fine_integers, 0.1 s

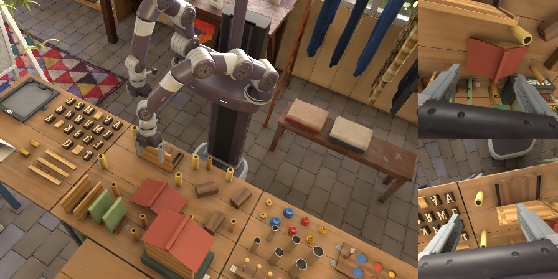R 328 -253 269, 0 0 -100, 0 100 0, 94. L 509 -78 208, 22 18 -96, -3 98 18, 94. Base. Camera 1093 451 1352, -55 -25 -80, -49 87 6
32837,-25312,26927,2,-31402,-16,9400,50855,-7809,20781,-212,29068,2655,9400,0,0,0

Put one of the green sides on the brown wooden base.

32798,-25267,26937,2,-31388,-21,9400,51095,-8132,20283,-164,28895,2578,9400,5,-7,-3
